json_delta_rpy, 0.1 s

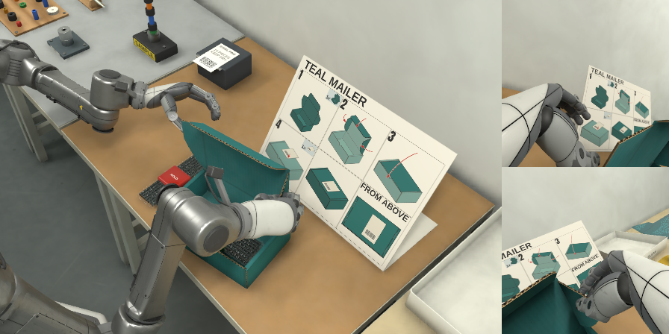R 644 -260 191, 48 60 -63, 79 -61 2, 0, tips 18 46 133, 24 61 134, 6 59 135, -11 56 131. L 624 44 160, 31 -84 -45, -95 -23 -21, 53, tips 13 -16 134, 25 -85 136, 7 -85 136, -11 -86 131. Base. Camera 257 -841 1047, 33 59 -74, 87 -49 0

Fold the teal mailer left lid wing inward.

{"right": {"thumb": {"thumb_x": -1.0, "thumb_y": 0.1, "thumb_z": -0.3}}, "left": {"position": {"x": -9.0, "y": -4.2, "z": -0.5}, "rotation": {"roll": 0.1, "pitch": 0.3, "yaw": -1.8}}}
